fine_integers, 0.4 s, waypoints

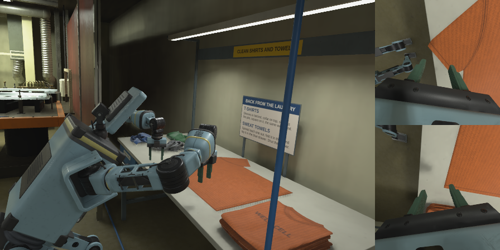R 544 -339 949, 1 0 -100, 93 37 1, 56. L 502 108 902, 0 0 -100, 93 -37 0, 57. Base. Camera -85 -1227 1404, 50 84 -20, 87 -50 6
54445,-33856,94897,17580,25976,69,5603,50250,10837,90167,-25948,-17637,10,5703,0,0,0

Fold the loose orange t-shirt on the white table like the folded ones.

58847,-36522,90307,20820,23475,62,4903,51280,9359,88204,-23452,-20840,19,4903,0,-1,0
